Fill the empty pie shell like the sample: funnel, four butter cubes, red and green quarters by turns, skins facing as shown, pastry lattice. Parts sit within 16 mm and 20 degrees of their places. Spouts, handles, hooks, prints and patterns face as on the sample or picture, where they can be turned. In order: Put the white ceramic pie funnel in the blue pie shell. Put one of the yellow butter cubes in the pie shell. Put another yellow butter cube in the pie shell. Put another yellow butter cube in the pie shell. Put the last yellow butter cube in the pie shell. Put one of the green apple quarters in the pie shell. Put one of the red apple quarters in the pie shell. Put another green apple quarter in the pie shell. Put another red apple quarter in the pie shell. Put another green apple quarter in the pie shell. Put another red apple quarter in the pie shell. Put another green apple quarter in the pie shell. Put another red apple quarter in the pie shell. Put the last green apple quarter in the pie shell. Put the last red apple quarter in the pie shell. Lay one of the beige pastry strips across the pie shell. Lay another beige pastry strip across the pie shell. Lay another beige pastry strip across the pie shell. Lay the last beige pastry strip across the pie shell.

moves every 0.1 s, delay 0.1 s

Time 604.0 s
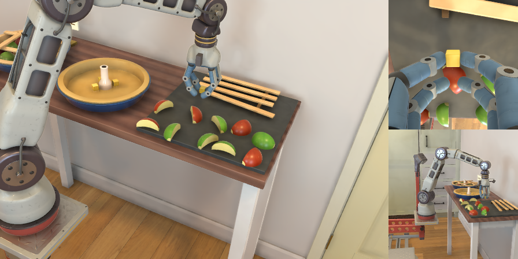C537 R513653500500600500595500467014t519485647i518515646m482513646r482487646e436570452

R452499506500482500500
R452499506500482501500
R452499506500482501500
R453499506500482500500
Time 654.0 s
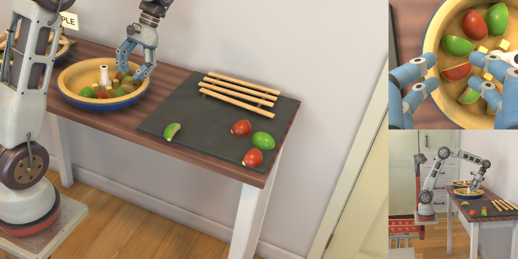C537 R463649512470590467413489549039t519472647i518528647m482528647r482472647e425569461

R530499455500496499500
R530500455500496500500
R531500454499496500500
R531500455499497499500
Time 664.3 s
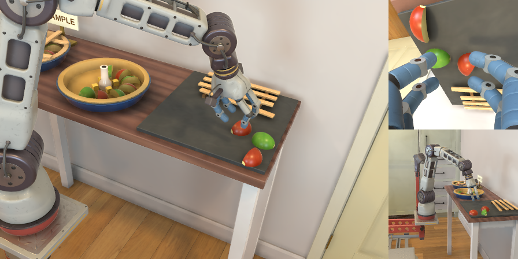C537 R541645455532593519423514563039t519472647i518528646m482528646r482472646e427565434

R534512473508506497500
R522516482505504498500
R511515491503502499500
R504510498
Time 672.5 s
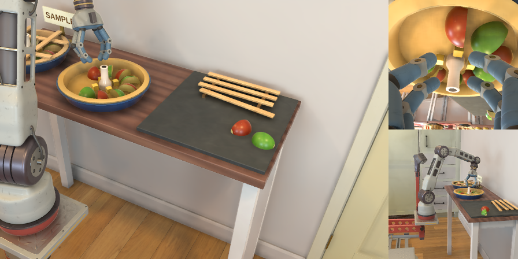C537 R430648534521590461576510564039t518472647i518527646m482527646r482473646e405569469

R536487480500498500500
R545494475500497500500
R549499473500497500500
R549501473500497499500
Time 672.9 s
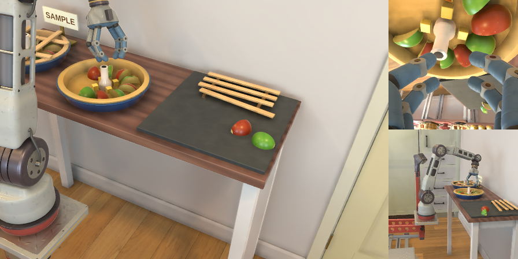C537 R446643525522590462573510567039t518472647i518528646m482527646r482473646e408567461

R549502473499497499500
R549502473500496500500
R550502474500496500500
R549502473500497499500
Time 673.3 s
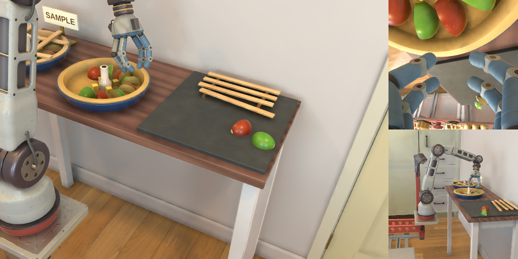C537 R467644513523590464570510571039t518472647i518528646m482527646r482473646e411565454

R549503473500497499500
R549502473500497499500
R549502474499496499500
R549502474500496499500
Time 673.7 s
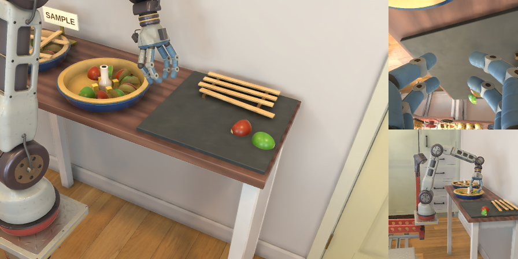C537 R488645500525590465567510574039t518472647i518528646m482527646r482473646e415565451

R549502473500497499500
R549502473500497499500
R549502474500497500500
R549502474500496499500
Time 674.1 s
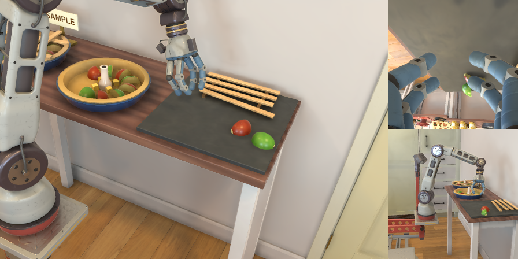C537 R509646488527590466563510577039t518472647i518528646m482527646r482473646e422566450

R549502473499496499500
R549502473499497499500
R549503473500497499500
R549502474500497499500
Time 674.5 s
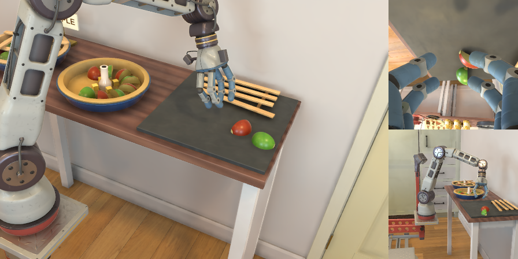C537 R530647476529590467559510580039t518472647i518528646m482527646r482473646e431568450

R549502474499497499500
R549504473499496499500
R547506474500496499500
R541508478
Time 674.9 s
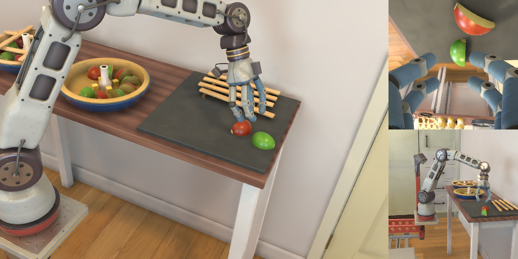C537 R551649464531590469555510583039t518472647i518528646m482527646r482473646e444573449

R528510485500498500500
R516509492
R506505496
hold
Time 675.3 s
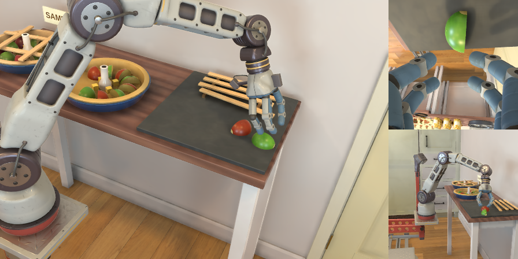C537 R561652458532590470553510584039t518472647i518528646m482527646r482473646e453578448

hold
hold
R500507501
R500515501
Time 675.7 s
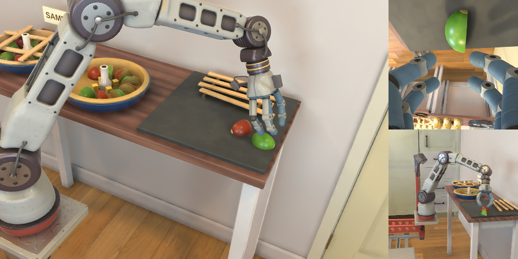C537 R561652458532590469553510584039t518472647i518528646m482527646r482473646e453578448

R501520501
R500519500t500502500i500499500m500499500r500501500
R500515500t500505500i500495500m500495500r500505500
R500511500t500508500i500492500m500492500r500508500
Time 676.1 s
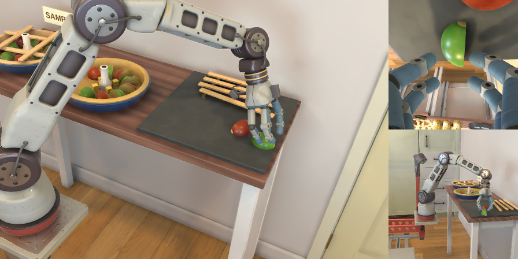C537 R561660458532590469553510584038t518473647i518527646m482527646r482473646e455579448

R500507500t500510500i500489500m500490500r500510500
R500505500t500503499i500496499m500496499r500504499
Rt500504498i500494498m500494498r500506498
Rt500506498i500492498m500494498r500506498
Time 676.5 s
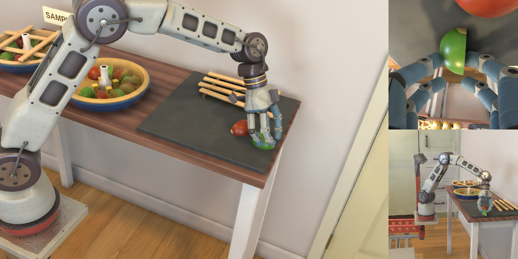C537 R562663458532590469553510584025t518480646i518521646m482519646r482482646e456579449

hold
hold
hold
R500501500
R500497500
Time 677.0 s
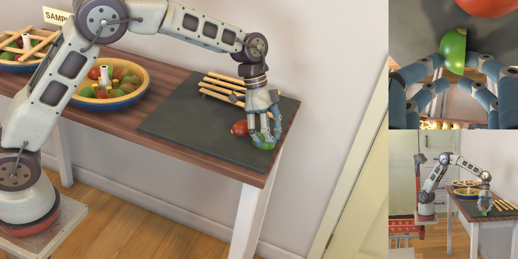C537 R562663458532590469553510584023t518481646i518520647m482513644r482487644e456579449

R500492500
R500484500
R500479500
R500477500
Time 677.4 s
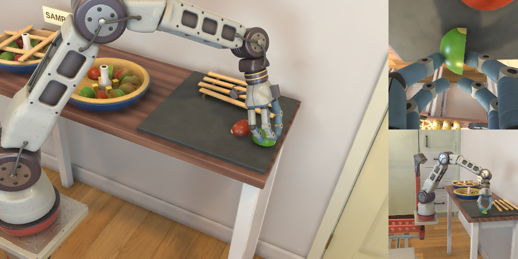C537 R562658458532590469553510584022t518481646i518520647m482513644r482487644e455579448

R500479500
R500486500
hold
hold
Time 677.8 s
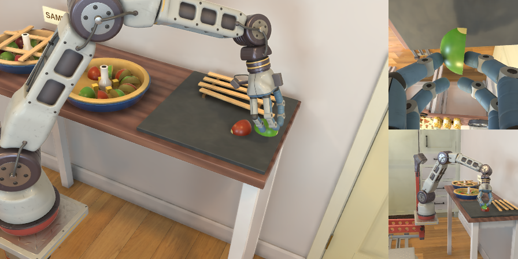C537 R562651458532590470553510584022t518481646i518520647m482513644r482487644e453578448

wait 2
R492499504
R482498508500499500500
R468497514500498500500
R458496519500498500500
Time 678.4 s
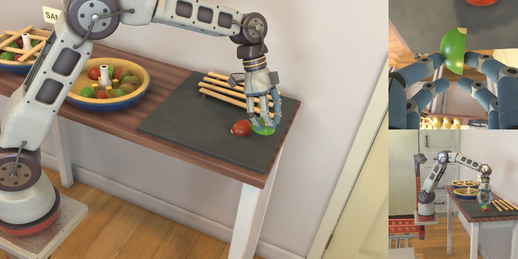C537 R558651460532590470553510584022t518481646i518520647m482513644r482487644e450576448

R452495523500497500500
R450496523500497500500
R449496523500497500500
R449495523500497501500
